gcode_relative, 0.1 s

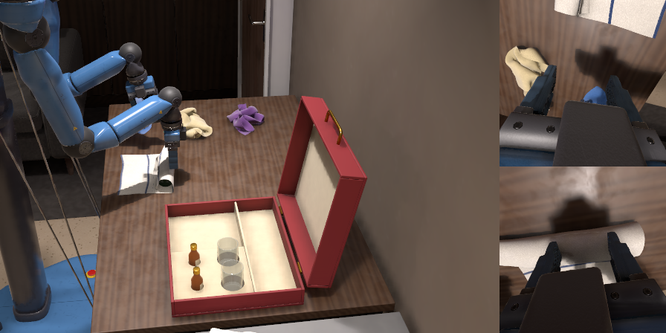R 430 -8 74, 0 0 -100, -1 -100 0, 66. L 353 214 143, 20 0 -98, -98 1 -20, 70. Base. Camera 431 -1816 1172, 12 84 -53, 99 -13 1

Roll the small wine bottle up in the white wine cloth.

T1 G91 G1 X1.7 Y0.2 Z-2.7
